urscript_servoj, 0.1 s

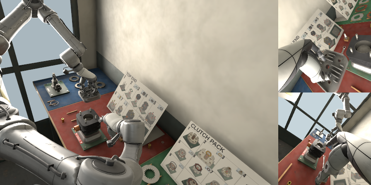R joints 81 89 -110 120 -13 37 72, 450 -213 1096, 0 34 -94, 0 94 34, 74, tips 9 -10 133, 16 112 134, 7 47 81, -11 43 71. L joints 109 64 -118 120 -117 28 -120, 529 143 1068, -1 0 -100, -81 58 1, 27, tips 14 -20 134, 16 -77 135, 7 -49 67, -11 -47 60. Torso joints 822. Base. Camera 155 -748 1757, 53 62 -58, 80 -59 11
servoj([1.4064, 1.5582, -1.9235, 2.0898, -0.2305, 0.6377, 1.2510]) # right
rq_move(74) # right
set_thumb([0.009, -0.010, 0.133]) # right
set_index([0.016, 0.112, 0.134]) # right
set_middle([0.007, 0.047, 0.081]) # right
set_ring([-0.011, 0.043, 0.071]) # right
servoj([1.9036, 1.1238, -2.0662, 2.0939, -2.0406, 0.4930, -2.0953]) # left
rq_move(190) # left
set_thumb([0.014, -0.020, 0.134]) # left
set_index([0.016, -0.077, 0.135]) # left
set_middle([0.007, -0.049, 0.067]) # left
set_ring([-0.011, -0.047, 0.060]) # left
set_torso([0.822])
set_base([0.000, 0.000, 0.0000])

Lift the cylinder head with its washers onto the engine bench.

servoj([1.4073, 1.5600, -1.9239, 2.0918, -0.2317, 0.6376, 1.2518]) # right
rq_move(75) # right
set_thumb([0.009, -0.011, 0.133]) # right
set_middle([0.006, 0.047, 0.081]) # right
servoj([1.8190, 1.1301, -2.0689, 2.0555, -2.1260, 0.4600, -2.0887]) # left
rq_move(226) # left
set_thumb([0.014, -0.043, 0.129]) # left
set_index([0.019, -0.056, 0.129]) # left
set_middle([0.007, -0.048, 0.068]) # left
